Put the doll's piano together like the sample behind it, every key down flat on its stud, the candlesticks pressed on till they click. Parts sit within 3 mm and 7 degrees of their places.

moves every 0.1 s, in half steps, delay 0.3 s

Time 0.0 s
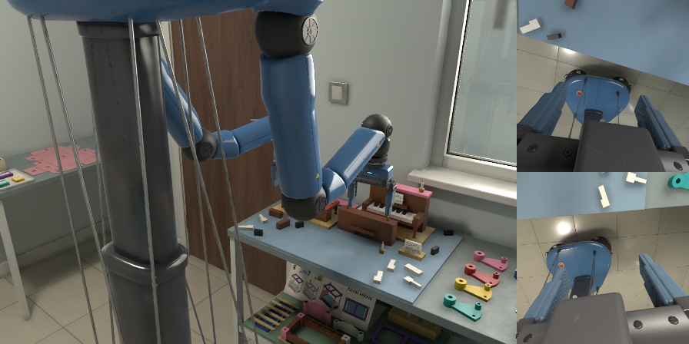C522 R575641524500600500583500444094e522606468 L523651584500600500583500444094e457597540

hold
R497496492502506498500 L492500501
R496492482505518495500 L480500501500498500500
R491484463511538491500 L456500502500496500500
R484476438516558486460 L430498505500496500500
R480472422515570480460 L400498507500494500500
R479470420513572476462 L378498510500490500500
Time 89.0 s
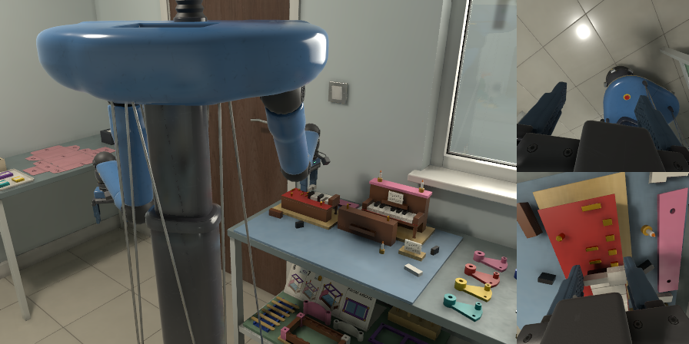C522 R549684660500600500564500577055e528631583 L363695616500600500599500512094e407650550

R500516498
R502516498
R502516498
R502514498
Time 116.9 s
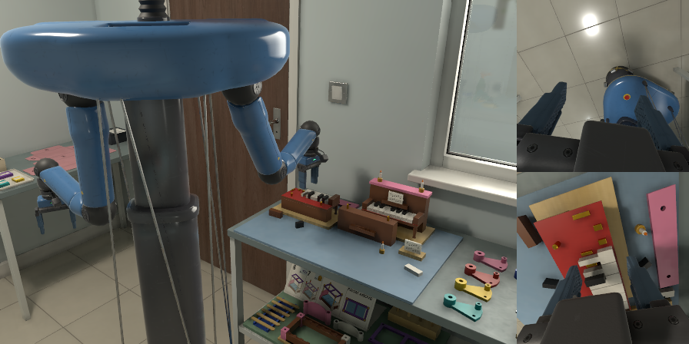C522 R555682663500600500584500555062e512637597 L319695601500600500593500537094e378650549

R567528505500568500461
R545556504502544500500
R525576503502524498500
R508568501500510498500
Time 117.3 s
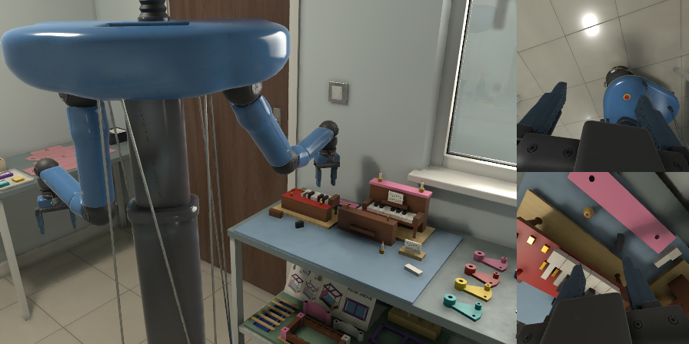C522 R572686665499600500600501498030e523629602 L319695601500600500593500537094e378650549

R502546500
R500522500
R500506500
hold
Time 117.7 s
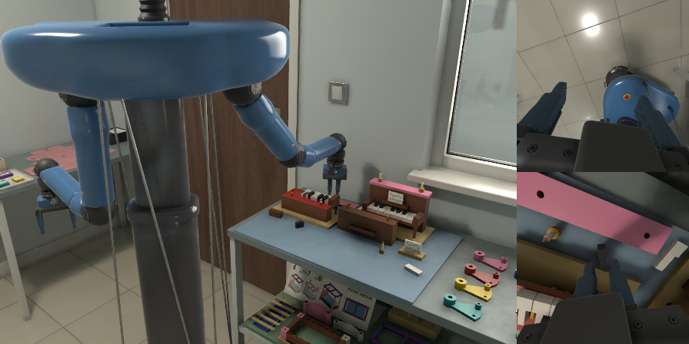C522 R576698665500600500599500487020e526626604 L319695601500600500593500537094e378650549

hold
hold
hold
R498504500
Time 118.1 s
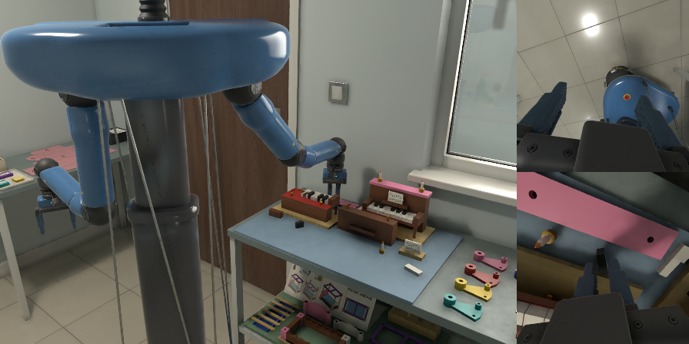C522 R576700665500600500599500487020e526626604 L319695601500600500593500537094e378650549

R498510500500502500500
R500516500
R500520500
R500518500
R500512500
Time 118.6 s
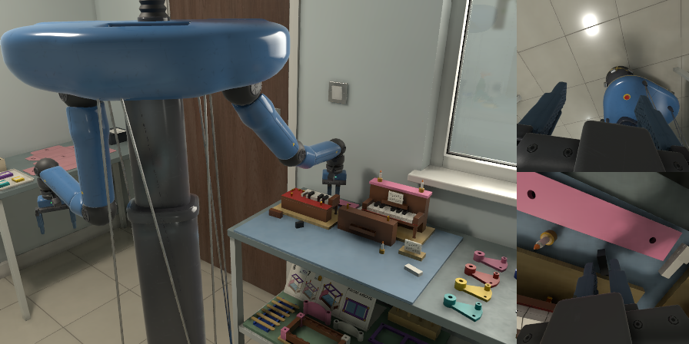C522 R576702665500600500599500486020e526626605 L319695601500600500593500537094e378650549

hold
hold
R500500500500500500487
hold
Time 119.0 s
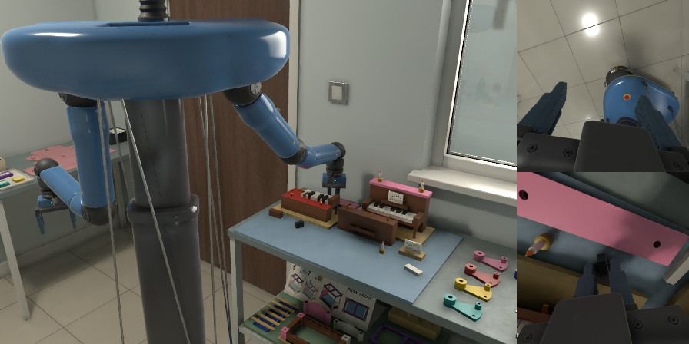C522 R576705665500600500599500486020e527625605 L319695601500600500593500537094e378650549

hold
R500500500
hold
hold
hold
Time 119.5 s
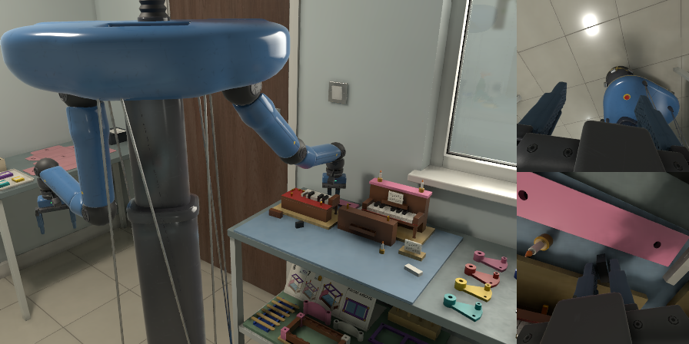C522 R576705665500600500599500486017e527625606 L319695601500600500593500537094e378650549

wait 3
R500484498
R500462498
R500436500
R498414500500502500500
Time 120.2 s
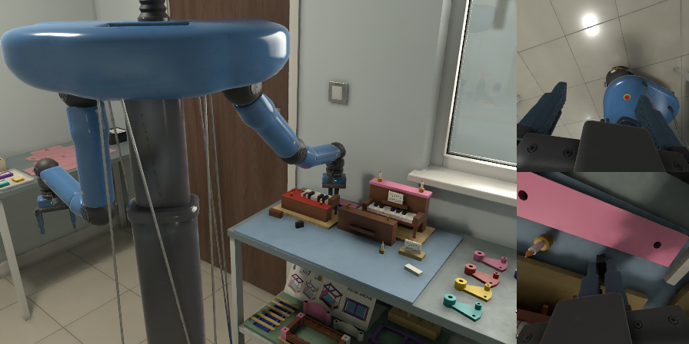C522 R576704665500600500599500486011e527625605 L319695601500600500593500537094e378650549

R488406498500506500500
R473414495500512500500
R443438493500528502500
R410464490500544502500
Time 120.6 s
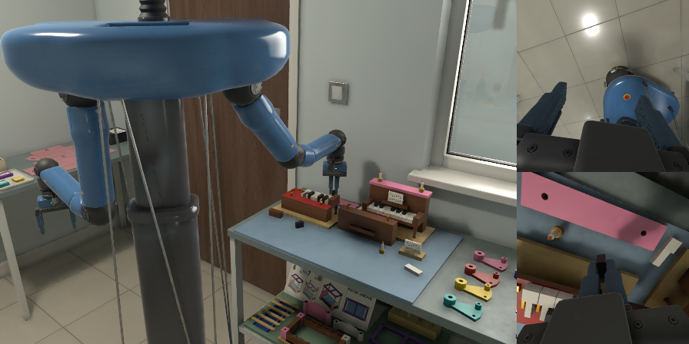C522 R574685665501600501599500483011e524629602 L319695601500600500593500537094e378650549

R390486488502554500500
R383502487504556499500
R408518490500544502500
R440528492496530503500
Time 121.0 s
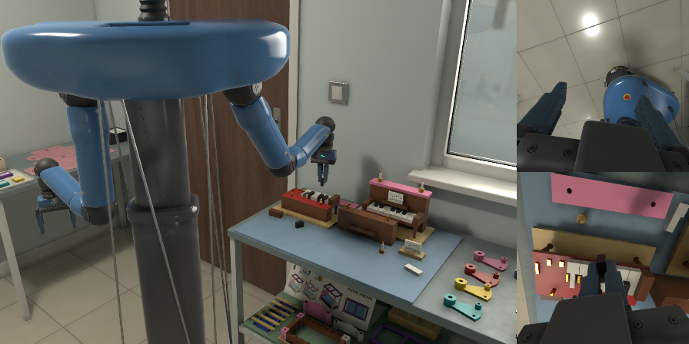C522 R554678663501600502587500451011e514636597 L319695601500600500593500537094e378650549

R471528496496516503500
R492522499498504502500
R500510500
R500504500
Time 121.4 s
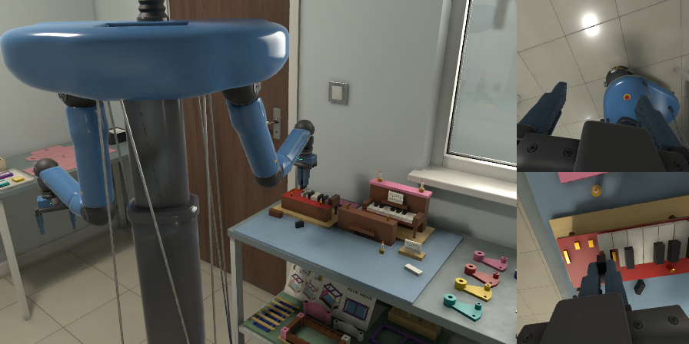C522 R543683661501600500576500435011e506641592 L319695601500600500593500537094e378650549

hold
hold
hold
hold
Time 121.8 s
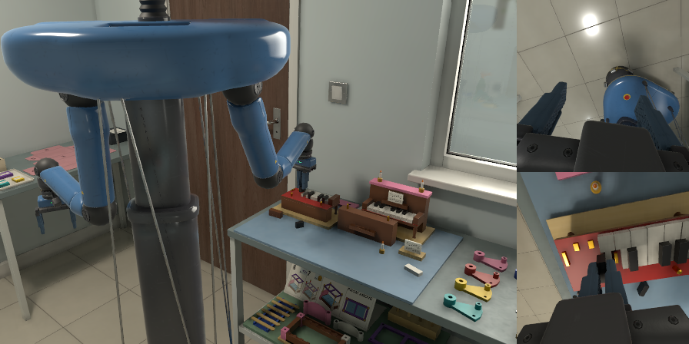C522 R543684661500600501577500436011e506641592 L319695601500600500593500537094e378650549

R498502500
R496504503
R498508500
R502510500
R502512500
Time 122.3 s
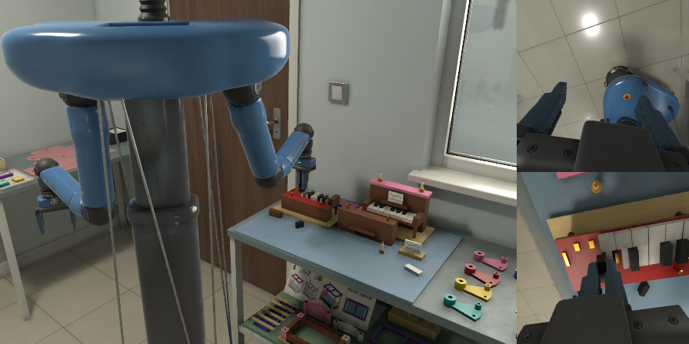C522 R543685662500600501577500436011e506641592 L319695601500600500593500537094e378650549

R502512500
R500512500
R500508500
R500506500
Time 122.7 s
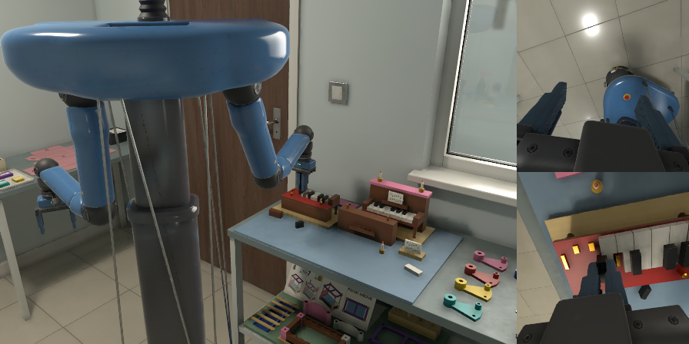C522 R543687662500600501577500436011e506641592 L319695601500600500593500537094e378650549

hold
hold
R500502500500500500510
R500502500500500500507
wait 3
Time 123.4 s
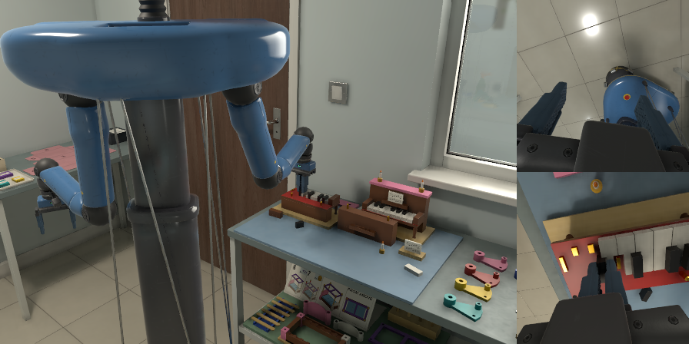C522 R543688662500600500577500436011e506641592 L319695601500600500593500537094e378650549

hold
R502488500
R502474500500502500500
R510450503503512496500
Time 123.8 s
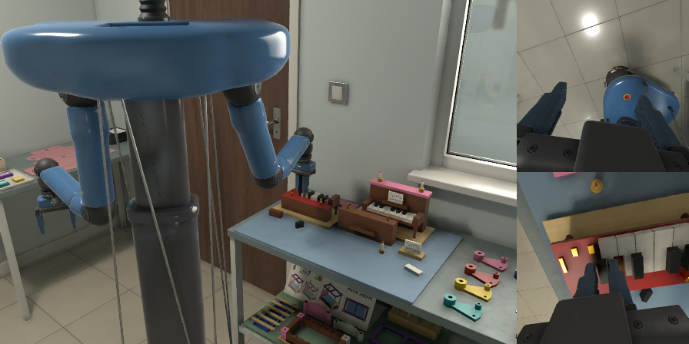C522 R543688662500600500577500436018e505641592 L319695601500600500593500537094e378650549

R523426509511526491500
R542408513518542482500
R561402516520560471500
R569406517520570465540
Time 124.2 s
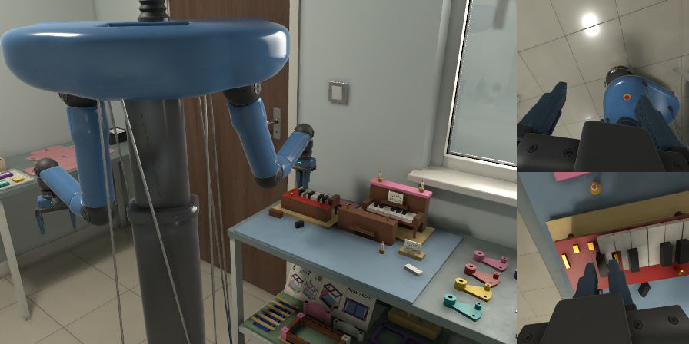C522 R545680662503600503572500431018e506641592 L319695601500600500593500537094e378650549

R571412517517570461540
R560422514511562464540
R543436508505546473540
R527454503502528484537
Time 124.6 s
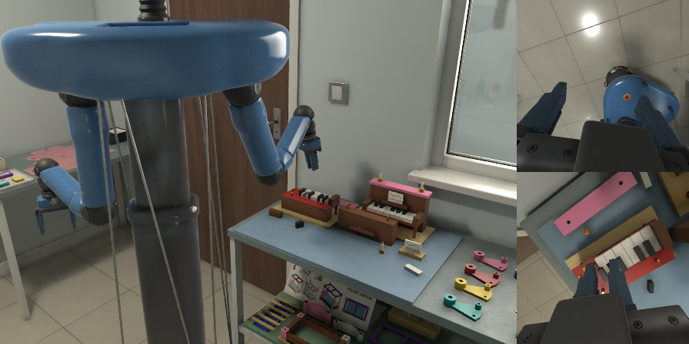C522 R558660665528595510534500406018e508638597 L319695600500600500593500537094e378650549

R512472500501512492500
R504484499
hold
hold
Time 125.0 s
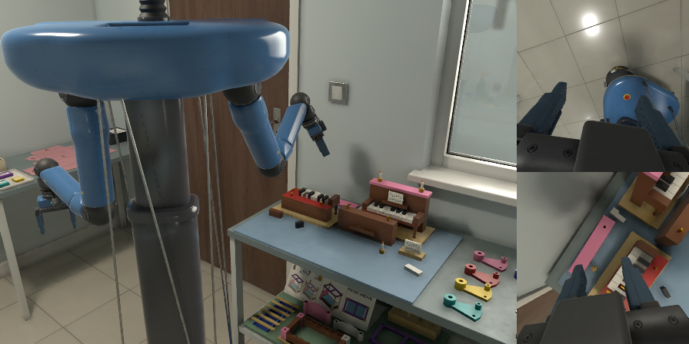C522 R566647667547588502504500400058e509634603 L319695601500600500593500537094e378650549

hold
hold
hold
B498498500
B491491500
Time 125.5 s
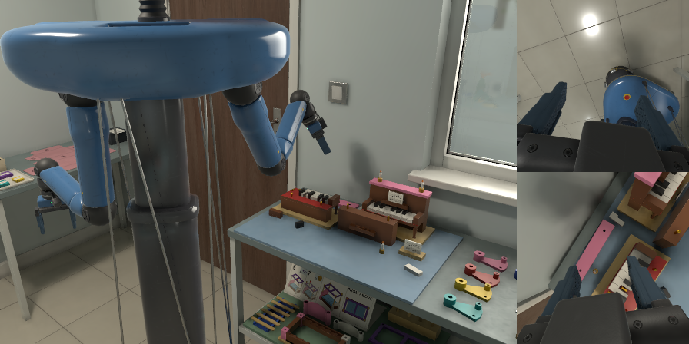C522 R567646667547588502504500400064e509634603 L319695601500600500593500537094e378650549

B482483501
B475475501
B471472500
B472472500
B477477501
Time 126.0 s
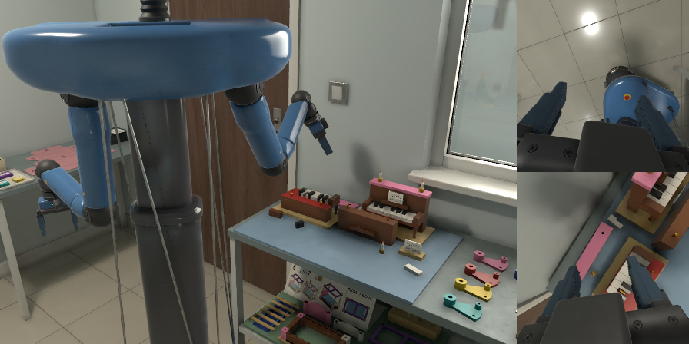C522 R571646664548588502504500400064e516634597 L323695596501600500593500538094e385650543

B485485501
B494494500
L493506505
hold
